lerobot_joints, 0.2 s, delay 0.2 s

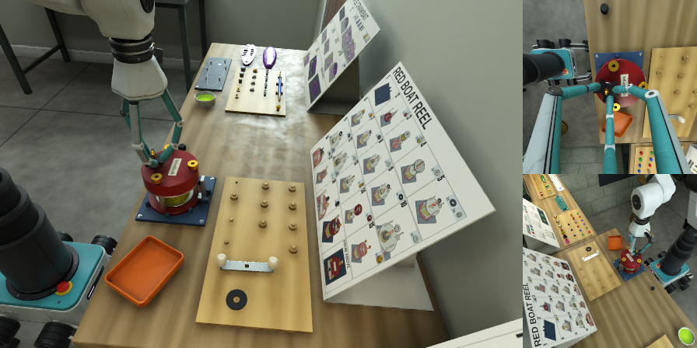R joints 136 24 -118 129 115 -62 121, 444 -12 122, 0 0 -100, 85 -52 -1, 21, tips 0 -27 200, 11 6 200, -9 5 200. Torso joints 261. Base. Camera 662 -470 530, -2 73 -68, 99 8 6
{"j1.pos": 136.3, "j2.pos": 23.7, "j3.pos": -117.6, "j4.pos": 128.8, "j5.pos": 115.0, "j6.pos": -62.1, "j7.pos": 121.4, "grip.pos": 12, "thumb_x.pos": 0.0, "thumb_y.pos": -27.4, "thumb_z.pos": 199.9, "index_x.pos": 11.1, "index_y.pos": 6.1, "index_z.pos": 200.1, "middle_x.pos": -8.9, "middle_y.pos": 5.3, "middle_z.pos": 200.0, "t1.pos": 260.7, "forward.pos": 0.0, "left.pos": 0.0, "turn_left.pos": 0.0}

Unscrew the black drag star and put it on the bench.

{"j1.pos": 135.5, "j2.pos": 23.7, "j3.pos": -116.8, "j4.pos": 128.8, "j5.pos": 114.4, "j6.pos": -63.2, "j7.pos": 115.4, "grip.pos": 1, "thumb_x.pos": 0.0, "thumb_y.pos": -18.4, "thumb_z.pos": 197.9, "index_x.pos": -1.4, "index_y.pos": -0.6, "index_z.pos": 195.8, "middle_x.pos": 1.2, "middle_y.pos": -1.0, "middle_z.pos": 196.1, "t1.pos": 260.7, "forward.pos": -0.1, "left.pos": 0.1, "turn_left.pos": 0.0}
